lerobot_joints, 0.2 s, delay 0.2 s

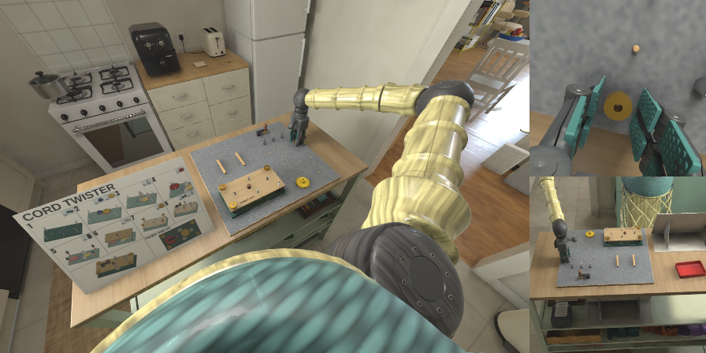R joints 109 76 52 90 -85 -70 -73, 671 -664 931, -1 0 -100, 99 -10 -1, 39. Torso joints 749. Base. Head -36 50. Camera 113 -48 1593, 52 -38 -76, -59 -81 0
{"j1.pos": 108.9, "j2.pos": 76.1, "j3.pos": 51.7, "j4.pos": 90.2, "j5.pos": -85.1, "j6.pos": -70.3, "j7.pos": -72.5, "grip.pos": 35, "t1.pos": 748.8, "forward.pos": 0.0, "left.pos": 0.0, "turn_left.pos": 0.0, "pan.pos": -36.0, "tilt.pos": 49.7}

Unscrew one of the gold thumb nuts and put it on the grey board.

{"j1.pos": 109.1, "j2.pos": 76.1, "j3.pos": 51.7, "j4.pos": 90.4, "j5.pos": -85.2, "j6.pos": -70.6, "j7.pos": -72.3, "grip.pos": 35, "t1.pos": 748.8, "forward.pos": 0.0, "left.pos": 0.0, "turn_left.pos": 0.0, "pan.pos": -36.0, "tilt.pos": 49.7}
